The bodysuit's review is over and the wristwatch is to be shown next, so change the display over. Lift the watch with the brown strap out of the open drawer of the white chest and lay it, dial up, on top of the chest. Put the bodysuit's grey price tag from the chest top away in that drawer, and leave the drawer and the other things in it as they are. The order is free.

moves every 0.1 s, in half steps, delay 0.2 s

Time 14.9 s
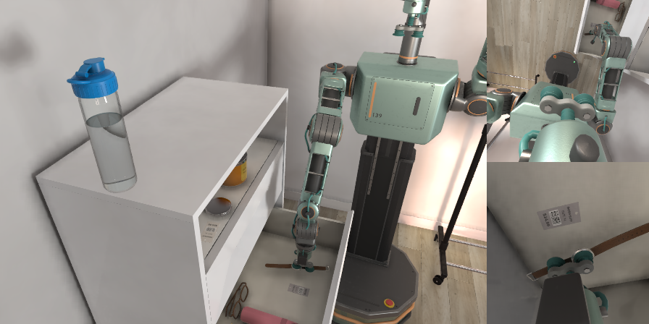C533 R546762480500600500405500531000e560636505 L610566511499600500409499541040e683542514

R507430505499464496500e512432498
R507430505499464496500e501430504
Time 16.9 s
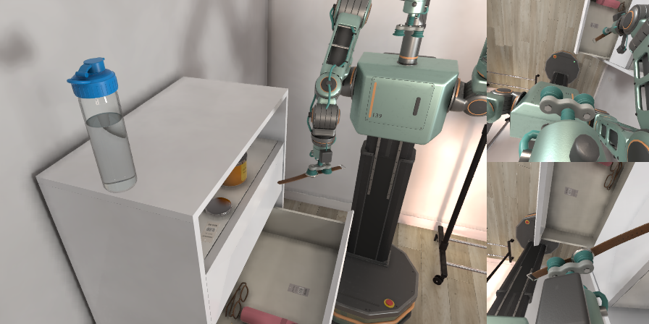C533 R554659485499600499401499486000e578554539 L611566511499600500409499541040e683542514

R507392505e501470561
R505394505e496474555
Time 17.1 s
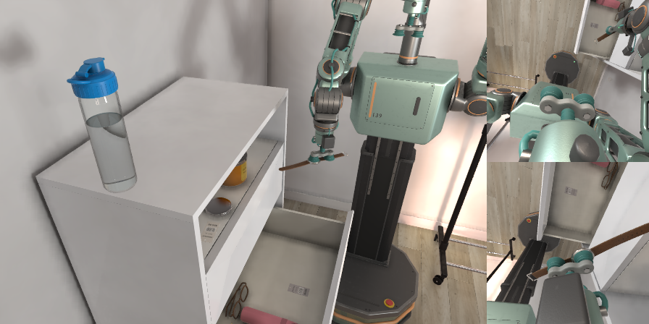C533 R554647486499600499401499487000e580550546 L611566511499600500409499541040e683542514

R501394506e491476552
R495394509e487480548
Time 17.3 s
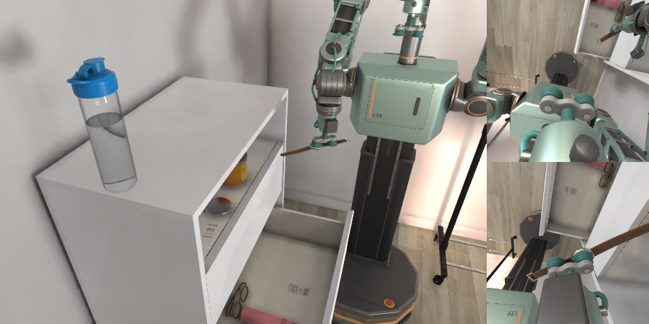C533 R555635486499600499401499486000e581546553 L611566511499600500409499541040e683542514

R480398517e483484547
R461408524e476488542
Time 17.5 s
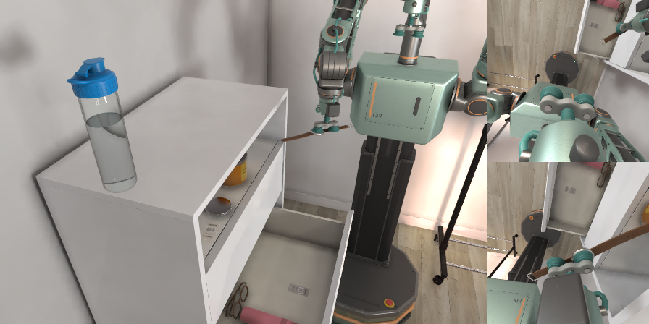C533 R555623487499600499401499486000e582544558 L611566511499600500409499541040e683542514

R436430532e470492533
R417450539e473494520
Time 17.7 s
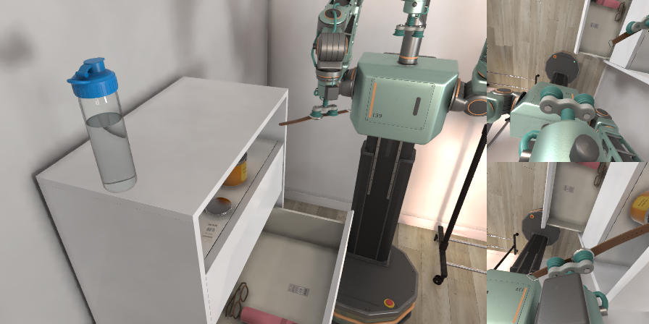C533 R552612489500600499401499486000e582542564 L611566511499600500409499541040e683542514

R405472542e473498510
R401490543e470502504
